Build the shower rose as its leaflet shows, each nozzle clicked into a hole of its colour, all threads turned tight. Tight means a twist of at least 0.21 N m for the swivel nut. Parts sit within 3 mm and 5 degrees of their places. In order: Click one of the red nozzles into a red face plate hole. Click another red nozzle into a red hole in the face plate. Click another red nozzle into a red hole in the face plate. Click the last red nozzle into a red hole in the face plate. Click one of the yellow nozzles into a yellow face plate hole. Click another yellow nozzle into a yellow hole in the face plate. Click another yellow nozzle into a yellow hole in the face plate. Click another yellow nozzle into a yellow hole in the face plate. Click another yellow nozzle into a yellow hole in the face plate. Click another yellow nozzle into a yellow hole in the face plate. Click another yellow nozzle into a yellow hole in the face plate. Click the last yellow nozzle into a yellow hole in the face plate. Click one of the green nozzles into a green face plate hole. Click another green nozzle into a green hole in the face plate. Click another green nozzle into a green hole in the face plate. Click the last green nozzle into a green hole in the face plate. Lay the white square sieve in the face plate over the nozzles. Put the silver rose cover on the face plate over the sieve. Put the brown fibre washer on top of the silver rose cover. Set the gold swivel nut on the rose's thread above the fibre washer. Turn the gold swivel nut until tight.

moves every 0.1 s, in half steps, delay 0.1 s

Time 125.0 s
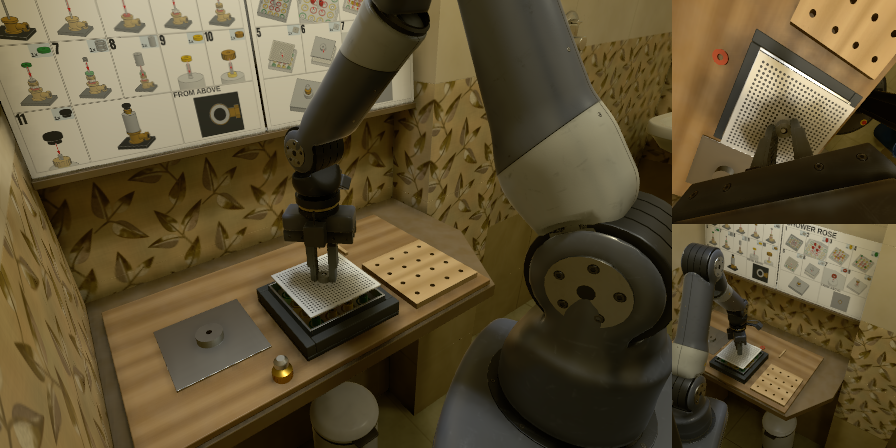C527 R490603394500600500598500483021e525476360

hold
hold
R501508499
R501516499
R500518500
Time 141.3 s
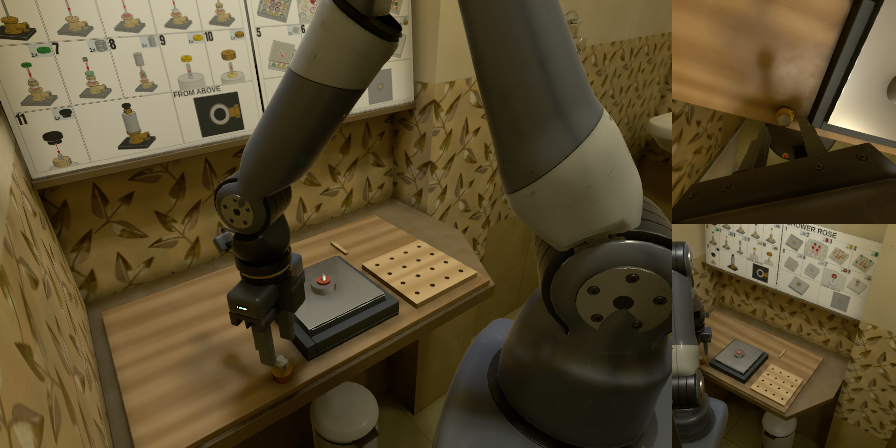C527 R474605355500600500540500592042e516475341

hold
R503508500500500500496
R504520501
R504538501
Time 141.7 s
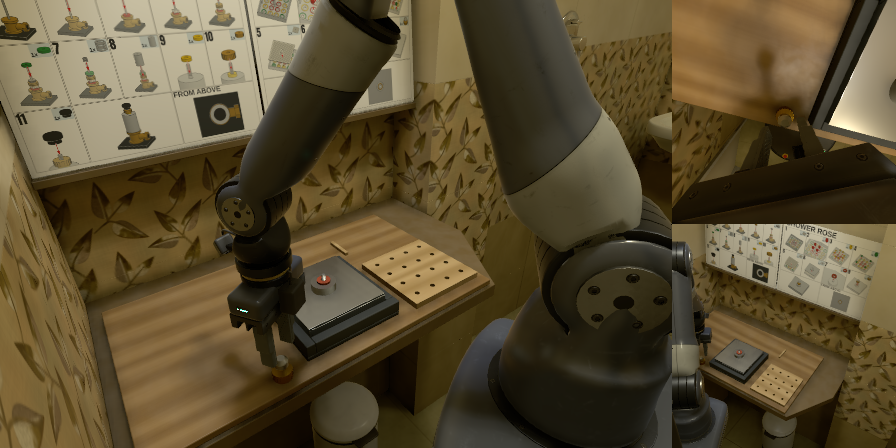C527 R475607355500600500540500592038e514476342

R501548501
R501544501
R501532501
R503516500
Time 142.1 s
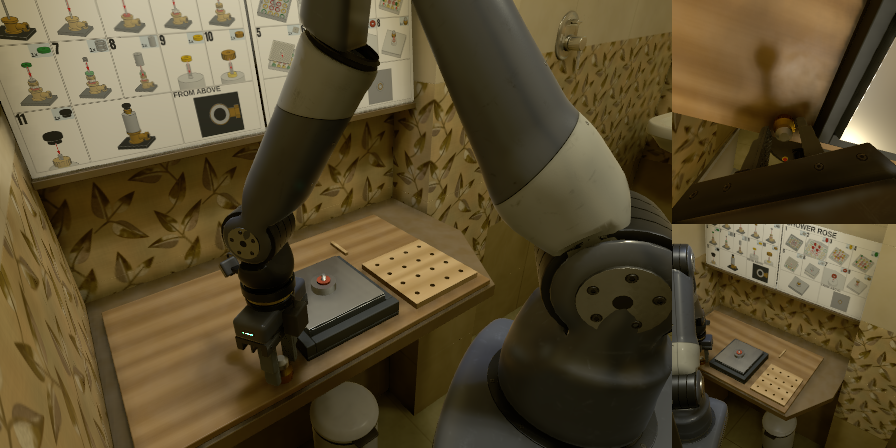C527 R475617356501600500540500592038e507481345

R501504499
hold
R501500501500500500462
R501500501
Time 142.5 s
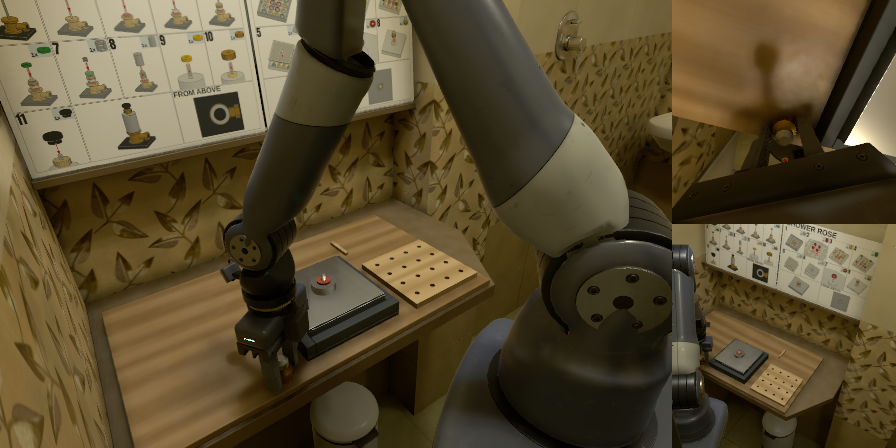C527 R475617355500600500540500592035e506481345

hold
hold
hold
hold
R500478500
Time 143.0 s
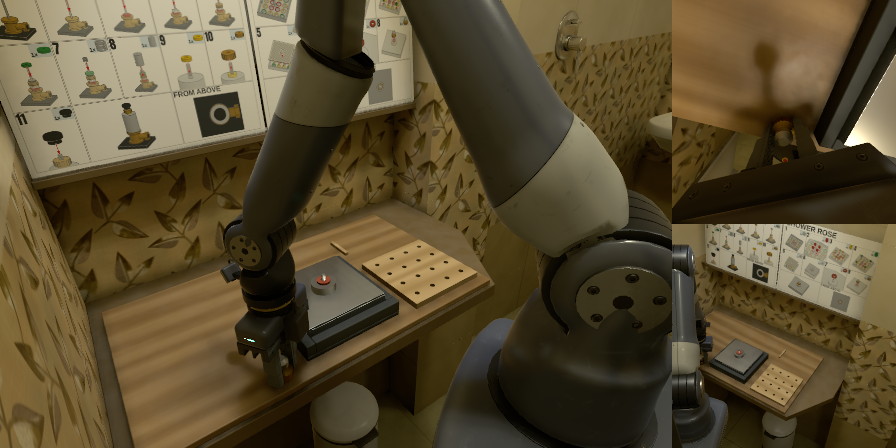C527 R475617355500600500540500592029e506482345

R501458501500498500500
R504448504500486500500
R506446511500472500500
R509448522500468500500
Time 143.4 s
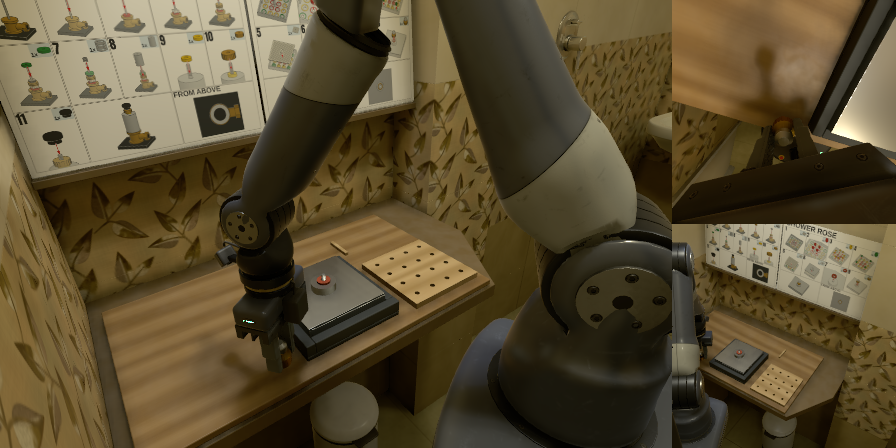C527 R475607356500600500529500596029e515476343

R513454533500468500500
R516464542500466500500
R519474547500466500500
R522484553500468500500
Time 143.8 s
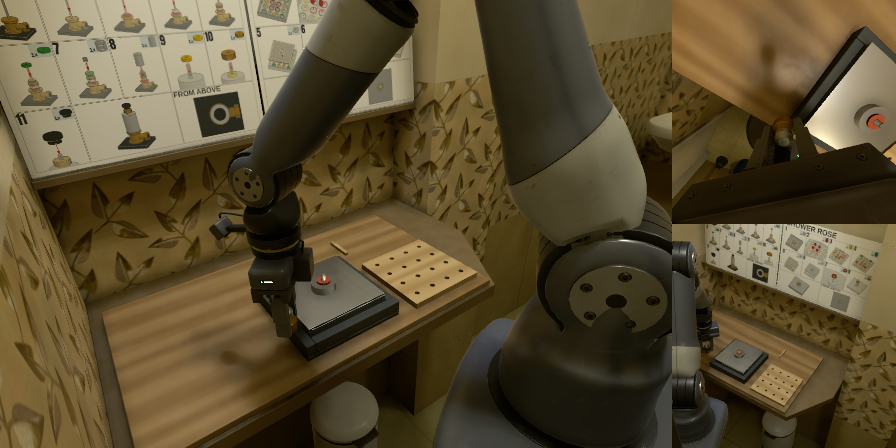C527 R478599365500600500504500600029e522472344

R524490554500468500500
R524494554500466500500
R521496554500466500500
R522498556500466500500
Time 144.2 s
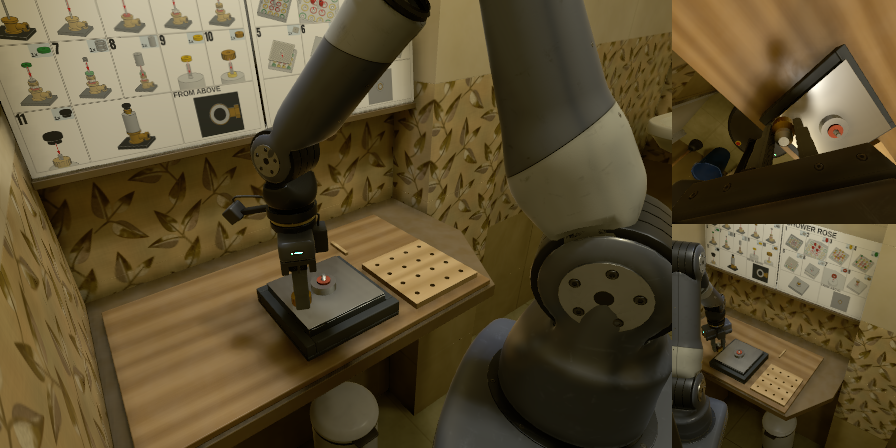C527 R483598377500600499479501598029e525472349

R524500554500466500500
R522500553501466501500
R521498551501468501500
R519498544500474500500
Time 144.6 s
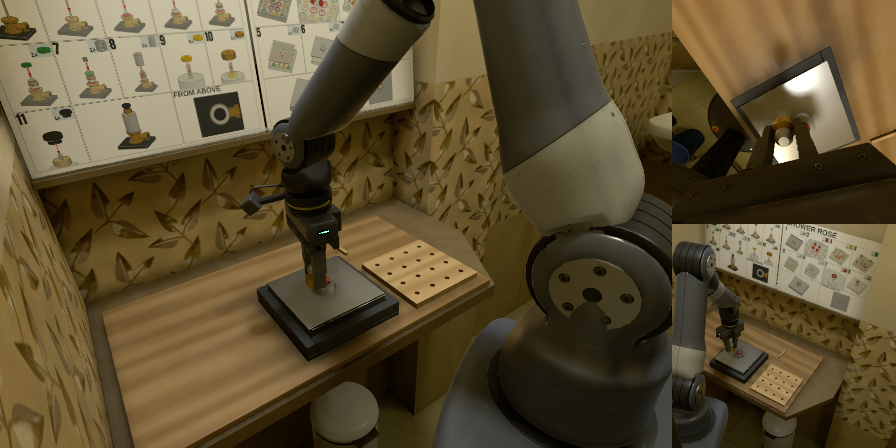C527 R488598389500600500455500589029e527473355

R516500536500482500500
R507500520501490499500
R503498506
hold
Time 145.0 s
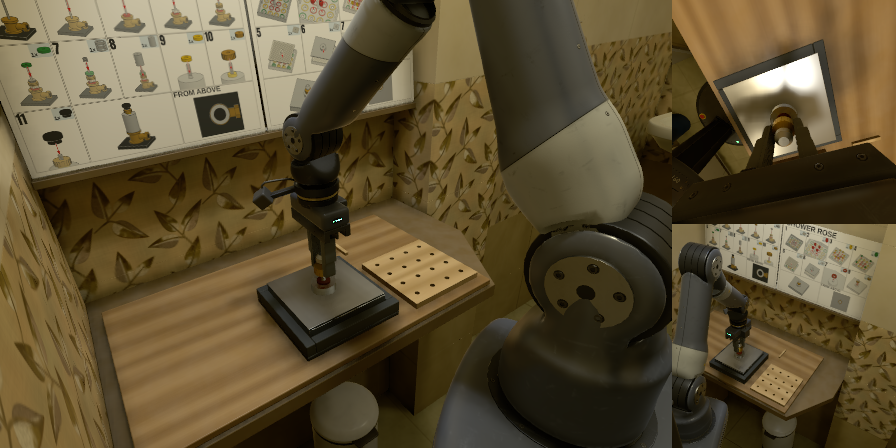C527 R490598394501600500447500585029e528474357

hold
R500504500
R500510500
R500512500
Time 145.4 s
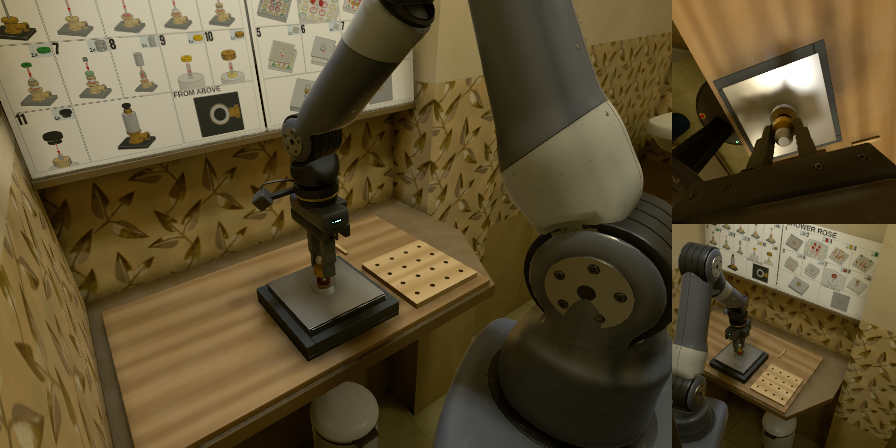C527 R490599394501600500447500585029e527474358

R501510499
R501508499
R500508500
hold
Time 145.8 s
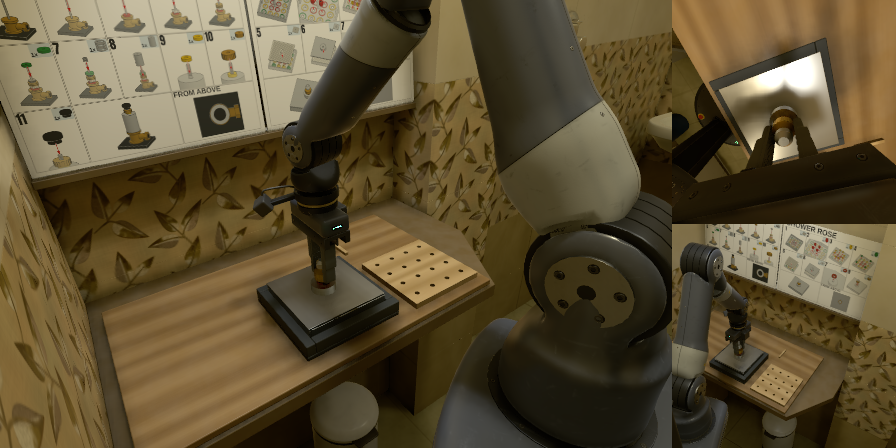C527 R490601394501600500447500585029e526475359

hold
R500504500499544501500
R500504500500586500500
R500504500500600500500
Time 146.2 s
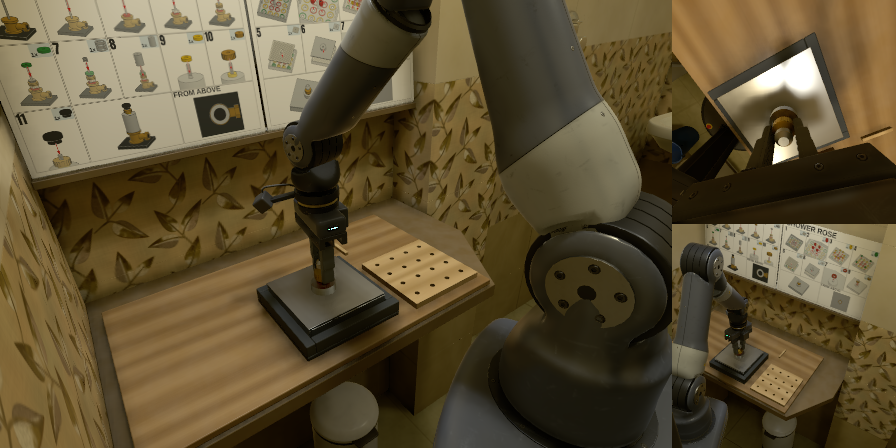C527 R490601394500600500477500597029e526475359

R500504500500602500500
R500504500501604501500
R500504500503606500500
R501504501501604499500
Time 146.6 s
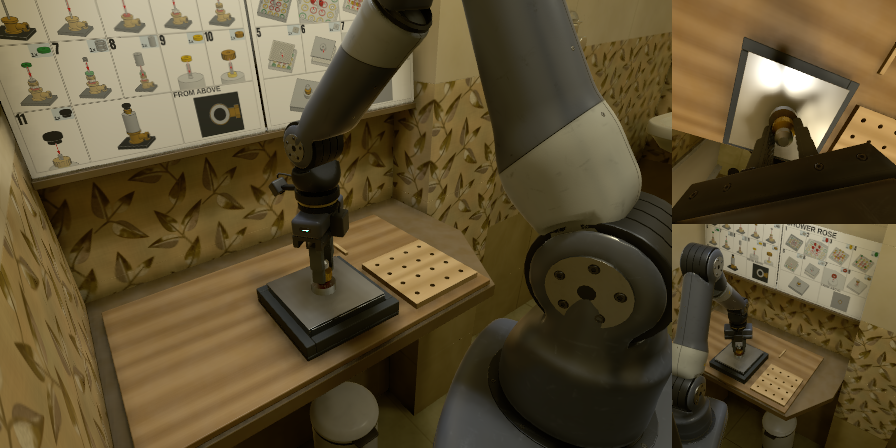C527 R490601394500600500551500586029e526475359

R501504501500602500500
R501504501501602499500
R501504501501604499500
R501504501501604499500
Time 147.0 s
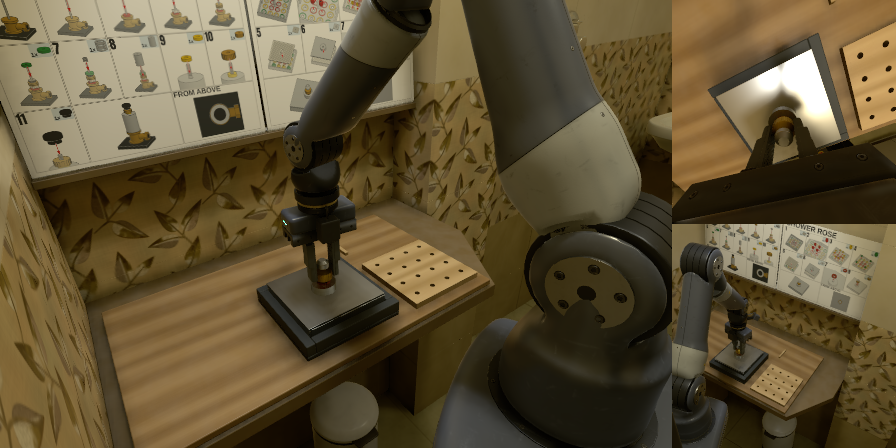C527 R490601394500600500597500526029e526475359

R501504501501604499500
R501504501501604499500
R501504501501604499500
R501504501501604499500
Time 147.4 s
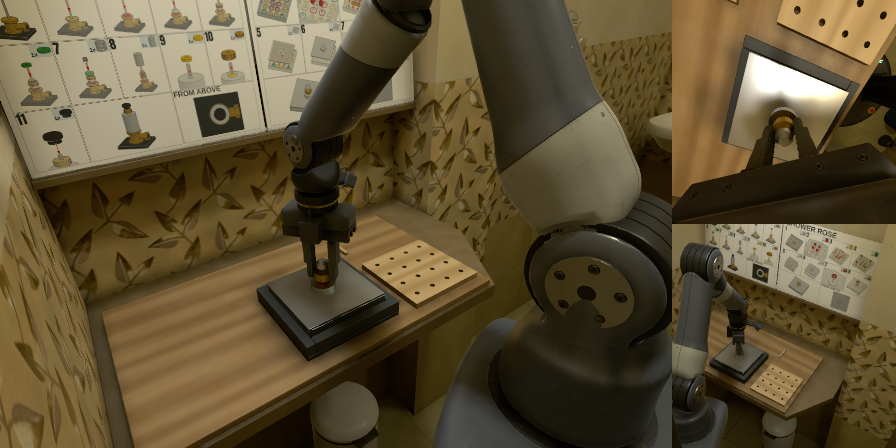C527 R489601394500600500587500451029e526475359

R501504501501604499500
R504504501500604500500
R503504500500604500500
R503504500501604499500
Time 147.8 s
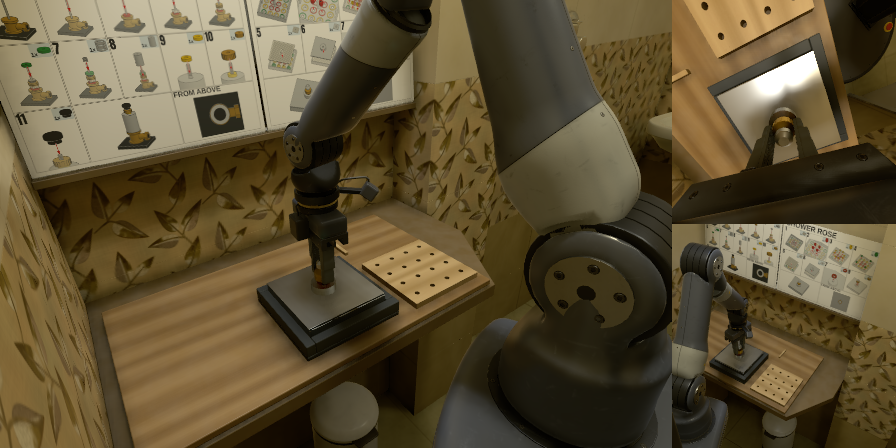C527 R489601394500600500527500404029e526475359

R503502500501602499500
R503502500500604500500
R503502500500596500500
R503502500500560500500
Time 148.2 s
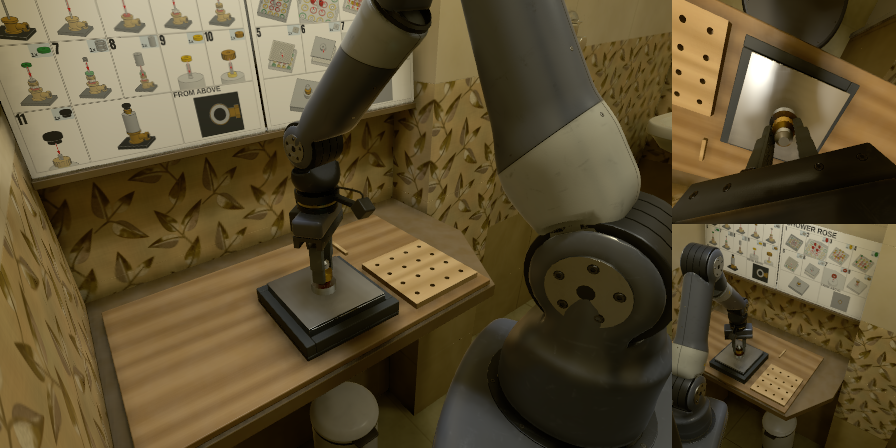C527 R489601394500600500454500411029e526475359

R503502500500524500500
hold
hold
R503502500500500500510
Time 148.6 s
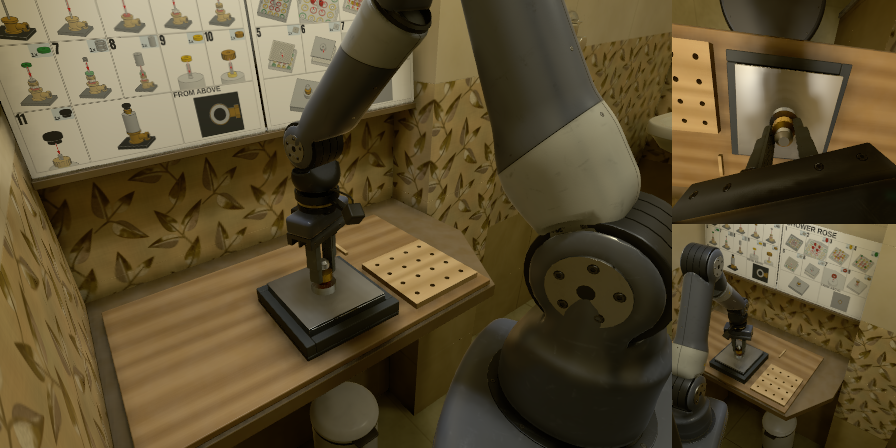C527 R490601394500600500445500416029e526475359

R503502500500500500507
R501502499
hold
R500500500500492500500
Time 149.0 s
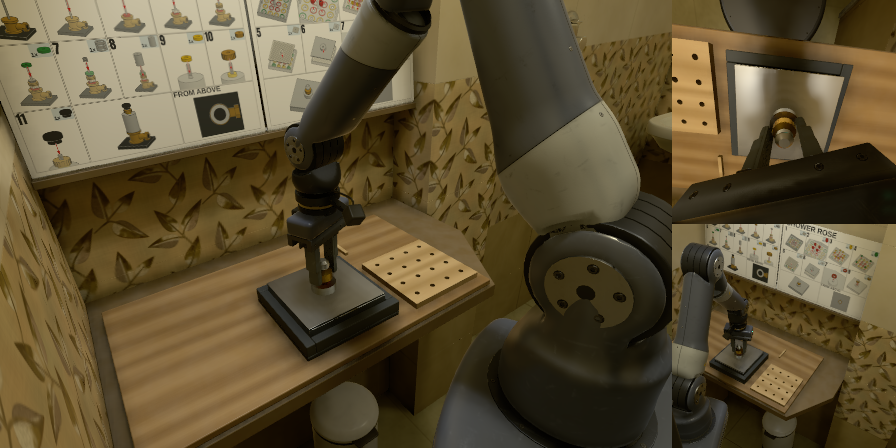C527 R490601394500600500445500416036e526475359

R501498501500456500500
R503498500500418500500
R501498499500400500500
R500500500500398500500
